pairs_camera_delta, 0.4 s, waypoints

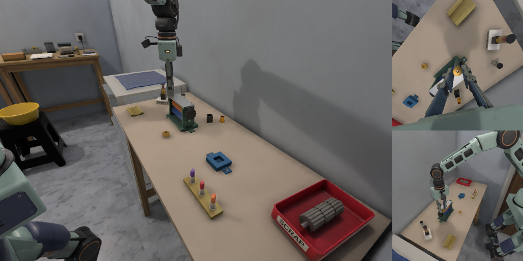R -102 -164 743, -1 84 54, -7 -54 84, 24. Base. Camera 388, 1 -84 -54

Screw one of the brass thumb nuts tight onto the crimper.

position x=-2 y=+1 z=+0 rotation rx=-0.7 ry=+43.5 rz=+27.7 grip=-15 | base forward=+0 left=+0 turn_left=+0.0
